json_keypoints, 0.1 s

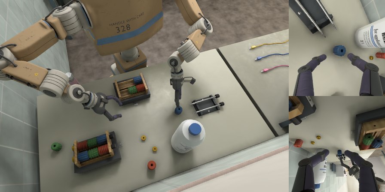R 395 -276 159, 28 54 -79, -85 52 6, 40, tips 0 -29 146, 0 28 146. L 490 25 71, 52 -14 -85, 54 -71 45, 57, tips 0 37 146, 0 -36 146. Base. Camera 702 -334 882, -37 24 -90, 55 84 0
{"right": {"points": [361.6, -340.9, 254.0, 420.8, -291.6, 157.2, 369.5, -259.9, 160.8], "thumb": [0.0, -28.8, 145.9], "index": [0.0, 28.2, 146.4]}, "left": {"points": [428.1, 42.4, 172.0, 510.8, -1.8, 87.9, 469.1, 52.3, 53.3], "thumb": [0.0, 36.9, 145.9], "index": [0.0, -36.3, 146.4]}, "base": [0.0, 0.0, 0.000]}

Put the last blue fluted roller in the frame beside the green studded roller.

{"right": {"points": [378.5, -370.7, 253.9, 446.0, -327.1, 159.7, 397.4, -291.0, 161.1], "thumb": [0.0, -28.0, 145.9], "index": [0.0, 28.4, 146.4]}, "left": {"points": [440.9, 48.1, 178.4, 520.0, 5.6, 90.1, 467.0, 48.4, 55.2], "thumb": [0.0, 37.1, 145.9], "index": [0.0, -35.8, 146.4]}}
